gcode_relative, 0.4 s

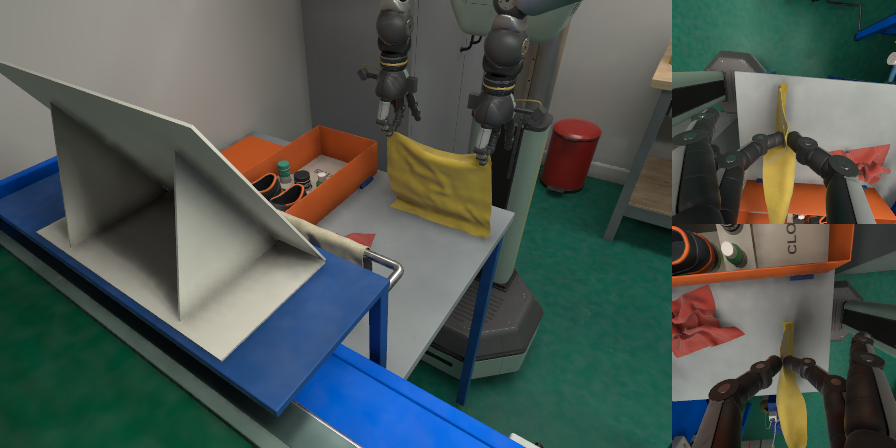R 414 -126 225, -1 0 -100, -100 0 1, 0, tips 0 -11 143, 23 84 143, 0 7 144, -23 87 141. L 410 104 215, -1 -1 -100, 100 1 -1, 0, tips 0 11 143, 23 -79 145, 0 -6 144, -23 -84 143. Base. Camera 1274 372 711, -62 -49 -61, -59 80 -5

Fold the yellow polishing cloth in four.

T1 G91 G1 X-31.9 Y-1.9 Z20.7 A0.3 B1.1 C0.0 S0.0
T2 G91 G1 X-31.2 Y-2.4 Z22.2 A0.1 B1.2 C0.1 S0.0
